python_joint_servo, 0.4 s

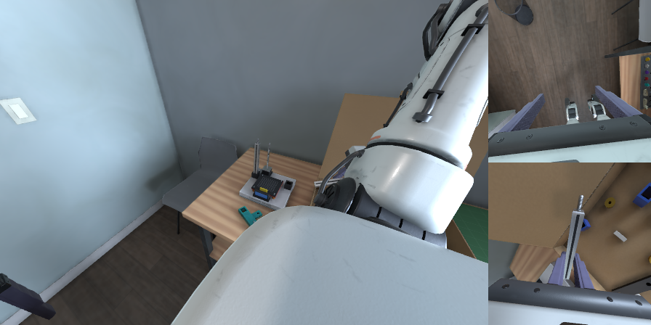R joints 17 138 -109 108 63 19 -15, 31 -716 147, 27 -38 -89, -47 75 -46, 19. L joints 85 25 -79 92 -94 99 -115, 479 95 192, 0 0 -100, 0 -100 0, 128. Torso joints 404. Base. Head -60 34. Camera 114 -77 591, 41 -72 -57, -87 -50 0
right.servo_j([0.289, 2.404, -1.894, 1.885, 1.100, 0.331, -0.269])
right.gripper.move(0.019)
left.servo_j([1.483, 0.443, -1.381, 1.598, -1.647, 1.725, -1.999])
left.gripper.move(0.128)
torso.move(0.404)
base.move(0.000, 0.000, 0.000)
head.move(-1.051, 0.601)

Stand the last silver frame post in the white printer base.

right.servo_j([0.785, 2.545, -1.729, 2.154, 0.793, -0.431, -0.506])
right.gripper.move(0.009)
left.servo_j([1.482, 0.441, -1.382, 1.593, -1.647, 1.724, -2.002])
head.move(-1.049, 0.601)
